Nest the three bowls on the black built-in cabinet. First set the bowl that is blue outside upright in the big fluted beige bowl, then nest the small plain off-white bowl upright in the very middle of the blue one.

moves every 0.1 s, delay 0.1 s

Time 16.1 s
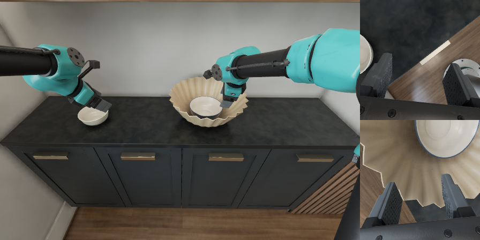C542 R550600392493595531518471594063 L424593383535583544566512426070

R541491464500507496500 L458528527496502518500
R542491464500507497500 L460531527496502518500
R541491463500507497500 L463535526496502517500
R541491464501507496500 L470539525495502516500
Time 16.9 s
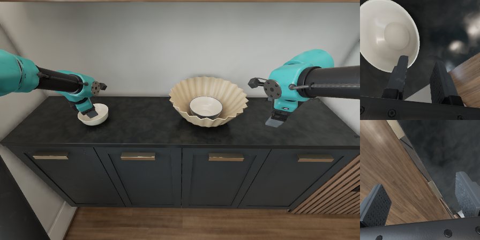C542 R583593362508594532532467589094 L398623403499595532552528419034

R505499495 L499507503500500501500
L500502501
hold
hold
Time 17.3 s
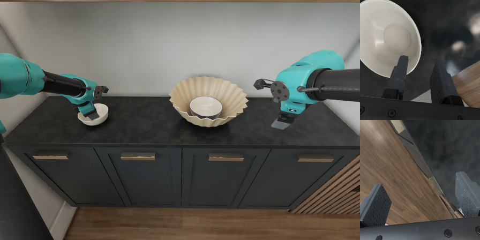C542 R585592360508594532533467588094 L398626405498595532551529419034

L500507503
L499515506
L498523509
L499527510
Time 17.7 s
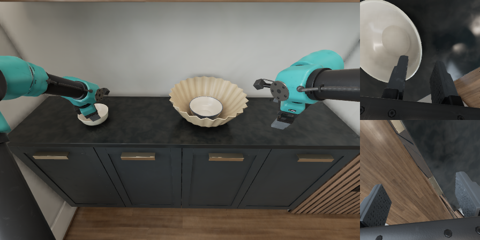C542 R585592360508594532533467589094 L397630406498595532551529419034

L500524509501500501500
L499517506
L499510503500500500500
hold
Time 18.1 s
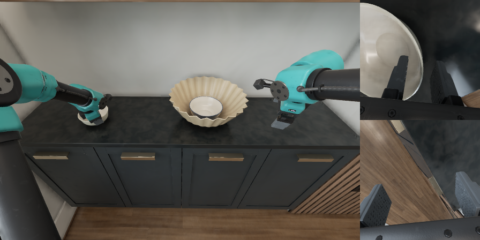C542 R585592360508594532533467589094 L397640410497594533551530419034

hold
L500500500500500500466
hold
hold
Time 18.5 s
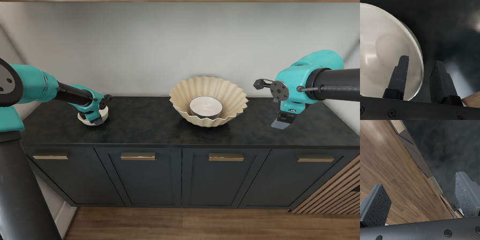C542 R585592360508594532533467589094 L397640410497594533551530419028

hold
hold
L501500500
L501499500
